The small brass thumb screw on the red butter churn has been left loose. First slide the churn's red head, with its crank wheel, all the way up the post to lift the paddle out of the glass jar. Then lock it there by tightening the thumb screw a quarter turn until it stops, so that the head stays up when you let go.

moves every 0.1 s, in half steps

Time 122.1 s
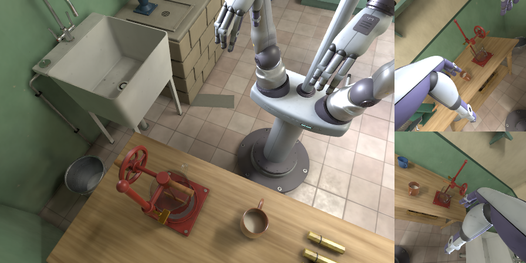C559 R519610392500600499428500430106t516488636i528615637m506616638r482616634 L575617359499600501571500570106t517512636i528385637m505384638r482384634

hold
R492506490498504504500t500506501i499494501m500494500r501494500 L488498492504502504500
R481516476492510510500t500511501i499489501m500488500r501488500 L470494477510506510500
R465530457488516518500t500512501i499487500m500488500r501488500 L451492461514510518500
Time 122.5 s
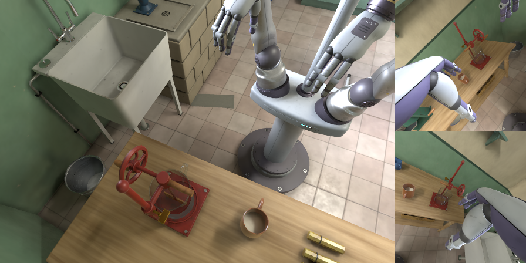C559 R516612388495600496425493434094t517496637i528606639m506607638r483607634 L571617356494600505573500568106t517512636i528385637m505384638r482384634

R451540443483520526500t500512500i499490500m500488500r501489500 L433490449519512526500
R440550427481522530500t500511500i499490500m500488500r501489500 L417490436523512530500
R434556421481520532500t500511500i499489500m500488500r501489500 L409490430523510534500
R430560419485516534500t500511500i499490500m500488500r501489500 L408492426521508538500
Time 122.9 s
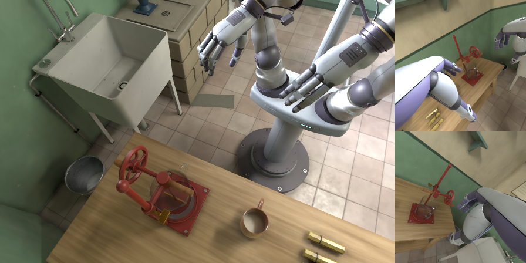C559 R501622372471595486420468449066t517510637i526592638m505592638r484593634 L552614343473593523578507562106t517512636i528385637m506384638r482384634

R430562417487512536500t500510500i499490500m500489500r501488500 L406492426521508540500
R430564415487508534500t500509500i500496500m500495500r500495500 L404494426521506542500
R430564417489506534500t500502500i500495500m500496500r500495500 L403494428519502542500
R428562416493502534500t500502500i500496500 L405496430519498542500
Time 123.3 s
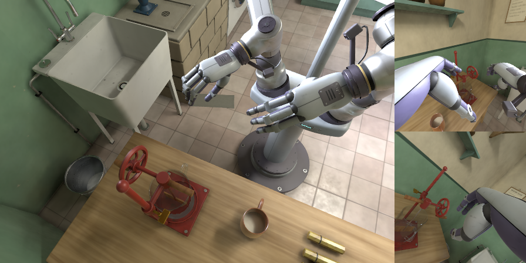C559 R485635353447583482428445457050t517518637i526585638m506584638r485585634 L530611328447576537576522561106t517512636i528385637m506384638r482384634

R428564412495498532500 L403498430519494544500
R430562413497496530500t500509499i500494499m500496499 L405496432519490546500
R428564412499492530500t500502500i500498500m500499500 L405498432519488546500
R428562412501486528500i500501500 L405500434517482546500
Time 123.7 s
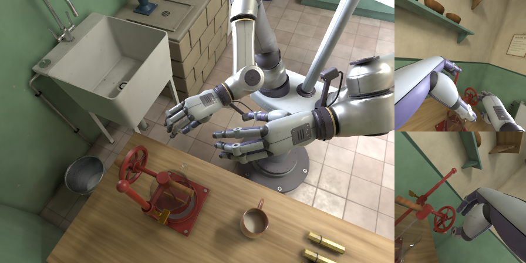C559 R469648334431569479444431454042t517523637i525580638m506582638r485583634 L508609313423549541561537570106t517512636i528385637m505384638r482384634

R428562412505480526500t500497500 L405500434517478546500
R430560423508478522500m500501500 L413500438519476542500
R435554435510476514500 L423502444517476536500
R445542453508476508500 L439502457513478530500
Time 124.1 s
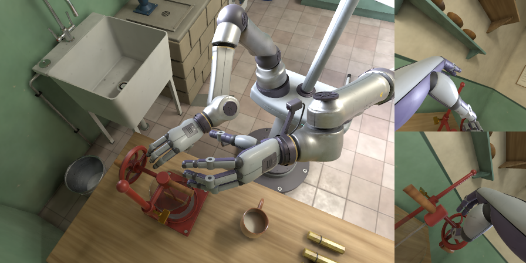C559 R454660318426561472462428441046t517521637i525583638m506583638r485583634 L490608299407520530536542583106t517512636i528385637m505384638r482384634

R453536467506478504500 L453504467512482522500
R470522483504486502500 L472500483508490514500
L486500494504496506500
hold
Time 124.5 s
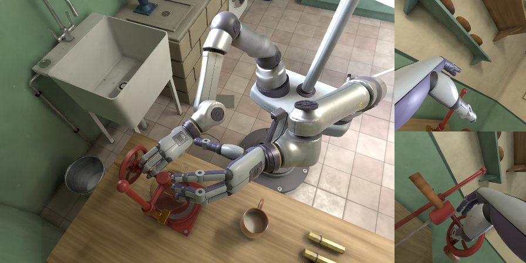C559 R449664314428561468468429437046t517520637i525583638m505583638r485583634 L485608295404510525527540588106t517512636i528385637m505384638r482384634

hold
R496500500t500501500i500499500m500499500r500499500
R486508494t500505500i499494500m500495500r500494500 L500500500
R476518487
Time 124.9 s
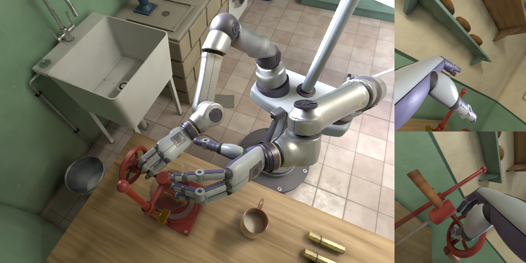C559 R447666313428561468468429437040t517523637i525579638m505580638r486580634 L485608295404510525527540588106t517512636i528385637m506384638r482384634

R474518489t500504500i499494500m500495500r501494500
R480512494t500504500i499494500m500495500r501494500
R488506496i499494500m500495500r501494500
R494504496t500504500i499494500m500495500r501494500
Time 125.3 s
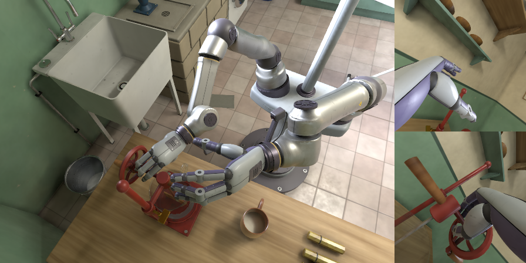C559 R444668312428561468468429437029t517527637i524572638m505574638r486572634 L485608295404510525527540588106t517512636i528385637m506384638r482384634

Rt500504500i499494500m500495500r501494500
Rt500504500i499494500m500495500r501494500
Rt500504500i499494500m500495500r501494500
Rt500505500i499494500m500495500r501494500
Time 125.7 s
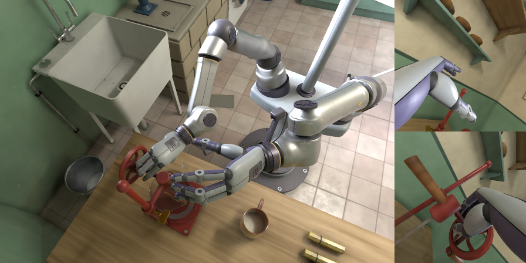C559 R443668312428561468468429437017t517532637i524564638m505567638r487565634 L485608295404510525527540588106t517512636i528385637m506384638r482384634

Rt500505500i499494500m500495500r501494500
Rt500505500i499493500m500495500r500497500
Rt500505500m500495500r500499499
R500502500t499505500m500495500r500500499
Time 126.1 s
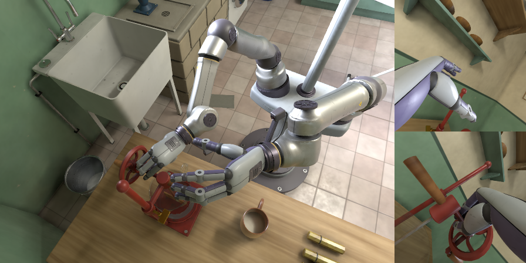C559 R443668312428561468469429437006t517538637i523559639m505562638r487563634 L485608295404510525527540588106t517512636i528385637m505384638r482384634

Rt499505500m500500499
Rt500501500i500496499m500498500r500499500
Rt501510497i499489496m500495498r500498499
Rt502520492i499482493m500491496r500496499
Rt503528488i498478491m500490495r500495498
R502494502t503526488i498480491
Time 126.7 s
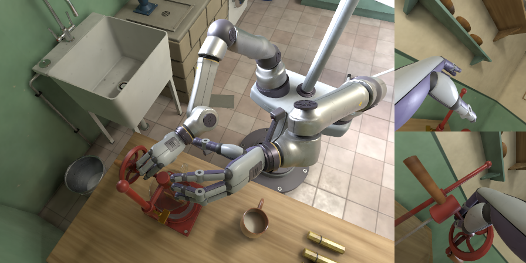C559 R443668311428561468468429437000t517542636i523557639m505560638r487561634 L485608295404510525527540588106t517512636i528385637m505384638r482384634

R502482502
R502462502
R504438504i499483492m500493496r500498499
R504412504
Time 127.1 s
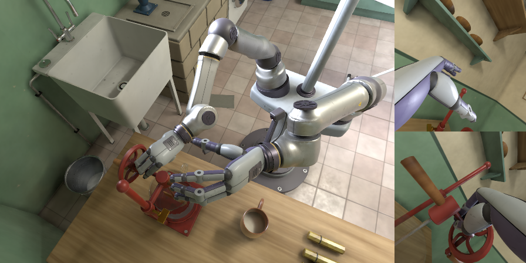C559 R443664311428562468468430436000t518539637i523554638m505558637r487559633 L485608295404510525527540588106t517512636i528385637m506384638r482384634

R504400504
R504394504 L498502502
R506388504t502529488i499486494m500495498r500500501 L494506502
R506390504 L486512504
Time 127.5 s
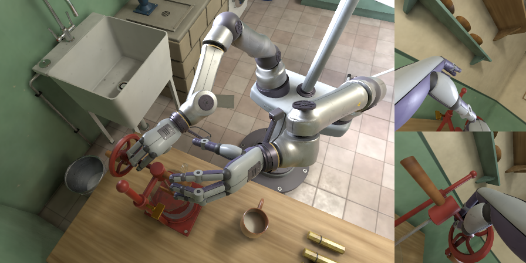C559 R443646311428562469468430436001t517539637i523553638m505558637r487559633 L484609295404510525527540588106t517512636i528385637m506384638r482384634

R506396504 L482516506
R506410504m500495497r500498499 L478520506
R506424504 L478522506
R506442504498498502500 L474524507500498500500
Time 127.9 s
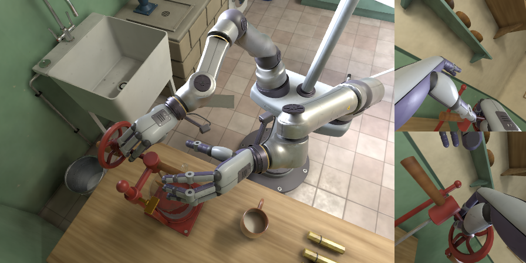C559 R443631311428562469468430436000t517539637i523554638m506558637r488559633 L479613296404510525527540587106t517512636i528385637m506384638r482384634

R506454504 L476522505
R506462504 L476522505
R506466504 L482518504
R506468504 L486514506
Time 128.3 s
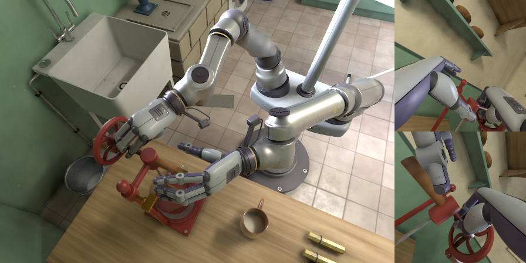C559 R443626311428562468468430436000t517539637i523554638m505557637r488559633 L474618297403510524526540588106t517512636i528385637m506384638r482384634

R506472504 L492506502
R506478504 L494504502
hold
hold
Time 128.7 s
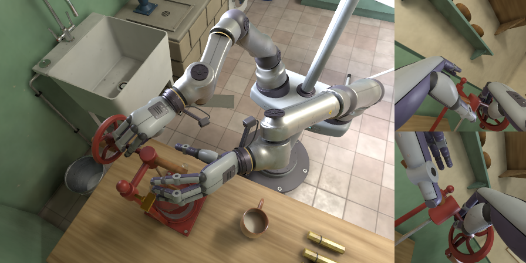C559 R443624311428562468468430436000t517539637i523554638m506557637r488559633 L472619297403510524526540588106t517512636i528385637m506384638r482384634

hold
hold
L502498500
hold
L502498500
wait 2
R506480504 L494506504498500500500
R506476504t502530487i499487494m500496497r500499500 L486512506496500498500
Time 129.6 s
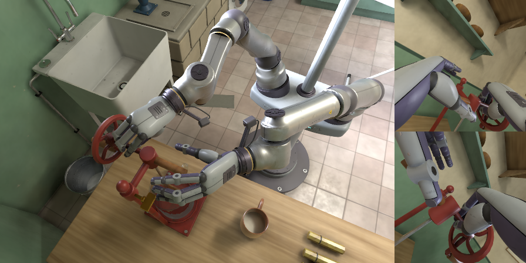C559 R443624311428562468468430436000t517539637i523554638m505557637r488559633 L472619297403511524526541587106t517512636i528385637m505384638r482384634

R506476504 L480516506496502498500
L480516506496502498500
L484514504496500498500
Rt503529488i499485493m500494497r500497499 L490508504496500498500
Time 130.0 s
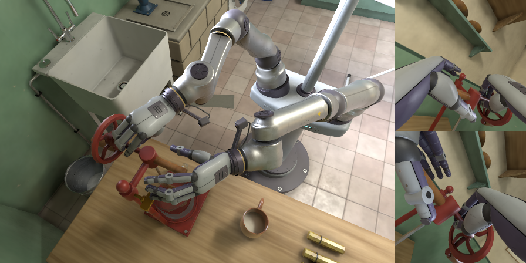C559 R443624311428562468468430436000t517539637i523553637m505558637r488559633 L468623299404513524528543586106t517512636i528385637m505384638r482384634

L494506502
L496504502
R506478504 L498506504
L502506504
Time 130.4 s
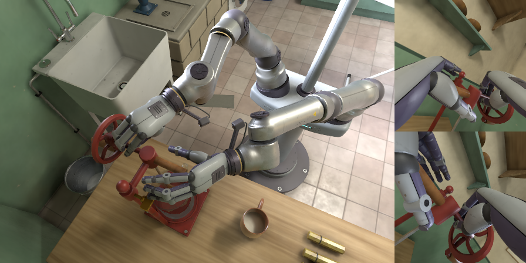C559 R443624311428562468468430436000t517538637i522552637m505557637r488558633 L467624299404514524528544586106t517512636i528385637m506384638r482384634

L504508504
L504512502
L502514500
L500514500
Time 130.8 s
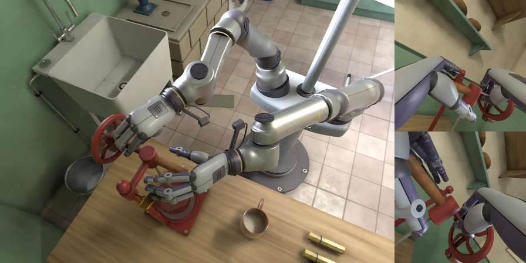C559 R443624311428562468468430436000t517538637i522552637m506557637r488558633 L467626300404514524528544585106t517512636i528385637m506384638r482383634

L500516498r500501500
L498516496
L498514492
L498510492
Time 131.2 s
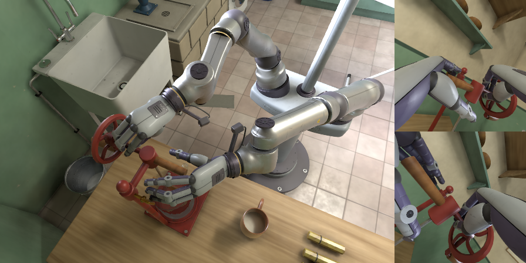C559 R443624311428562468468430436000t517538637i522552637m506557637r488558633 L467629299404514524528544585106t517512636i528385637m506384638r483386634

L498508490r500499500
L498502490r500498500
Lr500495499
Lr499492498
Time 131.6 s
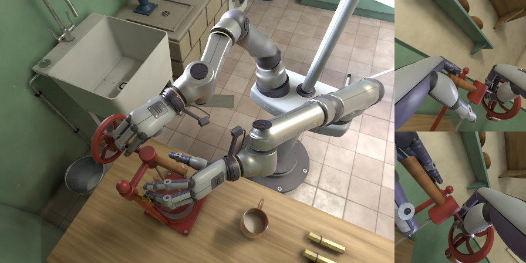C559 R443624311428562468468430436000t517538637i522552637m505557637r488558633 L466630297404514524528544585106t517512636i528385637m506384638r483391635

Lr499490498
L500502498r499488497
Lr499487497
Lr499486496
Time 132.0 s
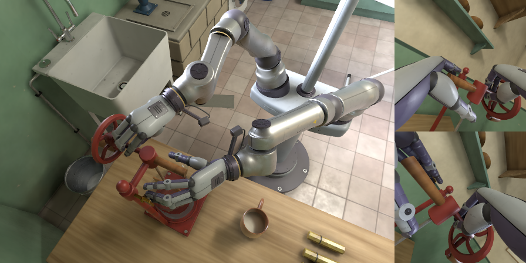C559 R443624311428562468468430436000t517538637i522552637m505557637r488558633 L466630297404514524527544586106t517512636i528385637m506384638r483391635

R504486502t502523492i499489495m500496498 Lr499485496
R504492502t500508498i500496498m500499499r500499500 L504502498500504498500r498483495
R504496504t500499500i500501500m500501500r500501500 L512500498r498483495
R504500504t500499500i500501500m500501500r500501500 L522496496500506496500r498483495
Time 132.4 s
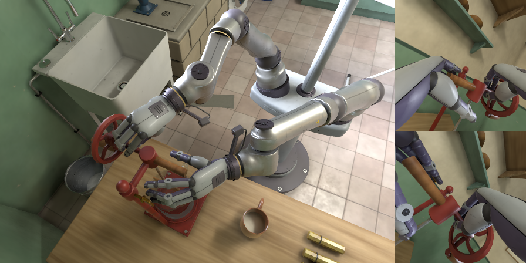C559 R443624312428561467469430436003t517537637i523555638m506559637r487559634 L467630298405515526530543585106t517512636i528385637m505384638r482385634

R504502502t500498500i500501500m500501500r500502500 L534492493500506496500r499485495
Rt500497499i500501499m500501499r500502499 L544492493500506496500
R506498502t500495500i501509501m500506499r500503499 L550492491
R510494504498502500500t500490500i502517500m500512500r499510500 L554492497500504500500r501507502
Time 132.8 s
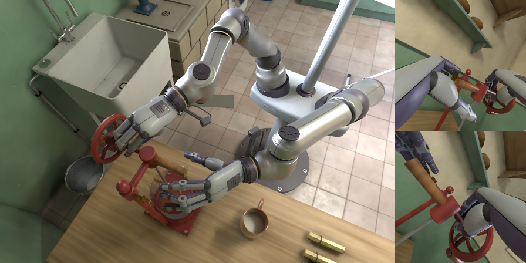C559 R444624312428561467469429437013t517533637i523561638m505564637r487563633 L477628297406517529533542584106t517512636i528385637m506384638r481372630

R514486506498502498500t499487501i502521500m500518500r499514500 L556494499r501511504
R522476512498502498500t499484500i502519499m500517500r499516501 L558494497500500500500r501510503
R534466519498502498500t500486500i501515500m500515500r498518500 L556496501500498502500
R554454523t500492499r499512500 L554498503
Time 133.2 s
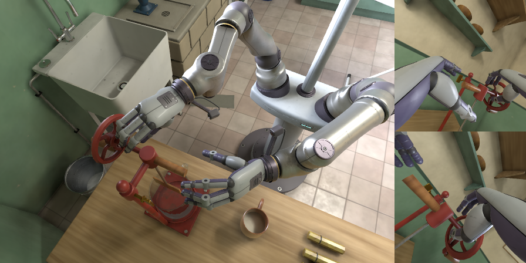C559 R450618315428562467467429438052t517516637i525584638m505585637r485584634 L489628297405516528532542585106t517512636i528385637m506384638r482383633

R563444529t500498500 L552500501498498502500
R561446527r500502500 L546498503498496504500
R554456521502500502500 L536500503500496502500
R542468517504498502500 L524500503500498502500
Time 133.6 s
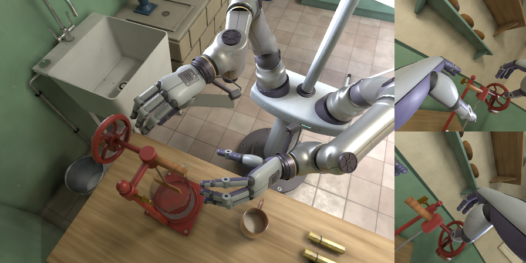C559 R463607321428561468468429438055t516515637i526586638m506587637r485587634 L498627297404514525529543585106t517512636i528385637m505384638r482384633

R530478515502498502500 L516500504
R514490506 L508502500500498500500
R504496502
hold
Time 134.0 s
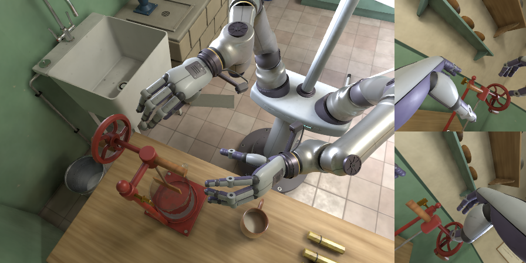C559 R466605322428561467468429437055t516516637i526586638m506587637r485587634 L500627297404514524528544586106t517512636i528385637m506384638r482384633

hold
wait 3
L498502502
hold
hold
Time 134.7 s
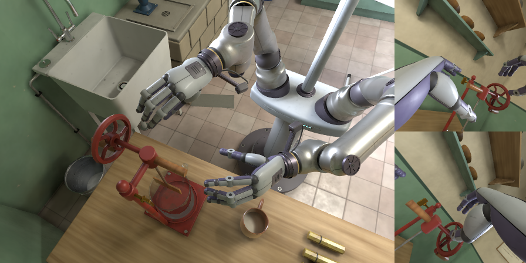C559 R466605322428561467468429437055t516516637i526586638m506587637r485587634 L499628298404514524528544586106t517512636i528385637m506384638r482384633

hold
hold
hold
hold
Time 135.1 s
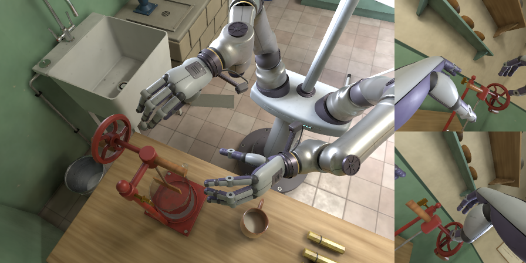C559 R466605322428561467468429437055t516516637i526586638m505587637r485587634 L499628298404514524528544586106t517512636i528385637m506384638r482384633

hold
hold
hold
hold
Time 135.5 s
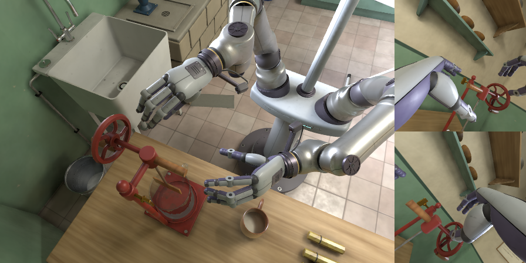C559 R466605322428561467468429437055t516516637i526586638m505587637r485587634 L499628298404514524528544586106t517512636i528385637m506384638r482384633

hold
hold
hold
hold
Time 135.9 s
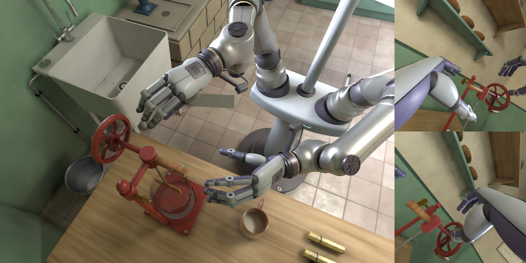C559 R466605322428561467468429437055t516516637i526586638m505587637r485587634 L499628298404514524528544586106t517512636i528385637m506384638r482384633

done
